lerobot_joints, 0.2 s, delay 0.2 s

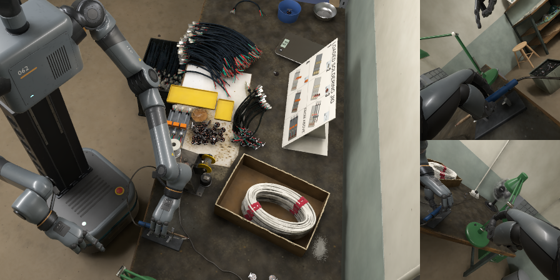R joints -12 15 -5 124 17 -57 -1, 517 -263 956, 26 5 -96, 95 19 26, 0, tips 35 77 94, 30 110 121, 6 40 64, -13 37 60. L joints 38 16 -44 58 88 -38 -64, 609 -35 808, 12 -30 -95, -32 89 -32, 10, tips 17 -35 123, 25 -61 124, 6 -62 124, -14 -63 120. Torso joints 768. Base. Camera 1079 -409 2322, -32 44 -84, 76 64 4
{"right_j1.pos": -12.3, "right_j2.pos": 15.5, "right_j3.pos": -5.0, "right_j4.pos": 123.5, "right_j5.pos": 16.6, "right_j6.pos": -57.1, "right_j7.pos": -1.5, "right_grip.pos": 0, "right_thumb_x.pos": 35.5, "right_thumb_y.pos": 77.3, "right_thumb_z.pos": 94.4, "right_index_x.pos": 29.5, "right_index_y.pos": 110.0, "right_index_z.pos": 120.5, "right_middle_x.pos": 5.6, "right_middle_y.pos": 40.3, "right_middle_z.pos": 64.4, "right_ring_x.pos": -13.0, "right_ring_y.pos": 37.4, "right_ring_z.pos": 59.6, "left_j1.pos": 37.8, "left_j2.pos": 15.8, "left_j3.pos": -44.5, "left_j4.pos": 57.7, "left_j5.pos": 87.9, "left_j6.pos": -37.8, "left_j7.pos": -64.1, "left_grip.pos": 10, "left_thumb_x.pos": 16.9, "left_thumb_y.pos": -34.9, "left_thumb_z.pos": 122.5, "left_index_x.pos": 24.8, "left_index_y.pos": -61.2, "left_index_z.pos": 124.0, "left_middle_x.pos": 5.6, "left_middle_y.pos": -61.7, "left_middle_z.pos": 123.9, "left_ring_x.pos": -14.1, "left_ring_y.pos": -63.2, "left_ring_z.pos": 119.6, "t1.pos": 767.5, "forward.pos": 0.0, "left.pos": 0.0, "turn_left.pos": 0.0}

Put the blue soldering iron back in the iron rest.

{"right_j1.pos": -12.3, "right_j2.pos": 15.4, "right_j3.pos": -5.0, "right_j4.pos": 123.5, "right_j5.pos": 16.5, "right_j6.pos": -57.1, "right_j7.pos": -1.5, "right_grip.pos": 0, "right_thumb_x.pos": 35.2, "right_thumb_y.pos": 77.5, "right_thumb_z.pos": 94.8, "right_index_x.pos": 29.6, "right_index_y.pos": 109.9, "right_index_z.pos": 120.5, "right_middle_x.pos": 5.6, "right_middle_y.pos": 40.7, "right_middle_z.pos": 64.7, "right_ring_x.pos": -12.8, "right_ring_y.pos": 37.1, "right_ring_z.pos": 59.6, "left_j1.pos": 38.0, "left_j2.pos": 14.9, "left_j3.pos": -44.0, "left_j4.pos": 55.8, "left_j5.pos": 88.7, "left_j6.pos": -37.9, "left_j7.pos": -66.0, "left_grip.pos": 0, "left_thumb_x.pos": 21.3, "left_thumb_y.pos": -65.0, "left_thumb_z.pos": 108.5, "left_index_x.pos": 23.8, "left_index_y.pos": -41.3, "left_index_z.pos": 115.8, "left_middle_x.pos": 5.6, "left_middle_y.pos": -50.4, "left_middle_z.pos": 118.7, "left_ring_x.pos": -15.1, "left_ring_y.pos": -60.5, "left_ring_z.pos": 119.0, "t1.pos": 767.5, "forward.pos": 0.0, "left.pos": 0.0, "turn_left.pos": 0.0}
